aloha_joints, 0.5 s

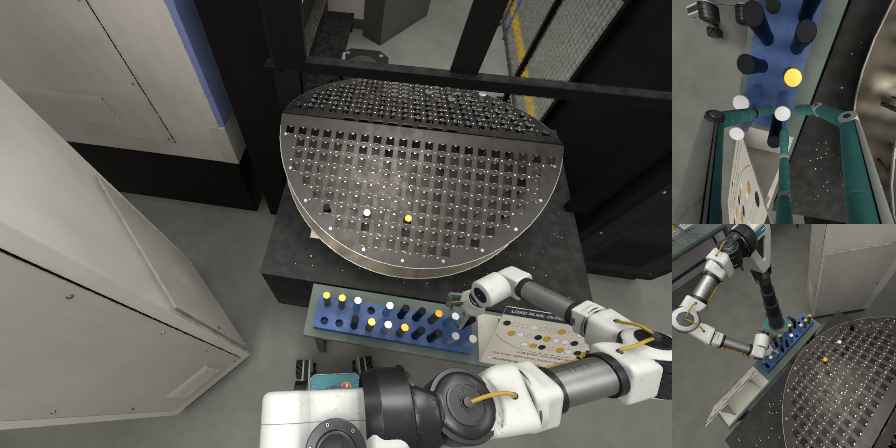R joints 83 85 -128 103 -104 47 -130, 298 -456 178, 0 0 -100, 90 -45 0, 38, tips 0 -25 200, 21 12 200, -22 13 200. Torso joints 502. Base. Camera 38 -15 1365, 48 -1 -88, -4 -100 -1
[1.447, 1.477, -2.228, 1.791, -1.807, 0.822, -2.267, 0.21, 0.000, -0.025, 0.200, 0.021, 0.012, 0.200, -0.022, 0.013, 0.200, 0.502, 0.000, 0.000, 0.000]

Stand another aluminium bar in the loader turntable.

[1.262, 1.426, -2.108, 1.728, -1.816, 0.757, -2.256, 0.06, 0.000, -0.019, 0.200, 0.013, 0.007, 0.200, -0.015, 0.009, 0.200, 0.504, 0.000, 0.000, 0.000]
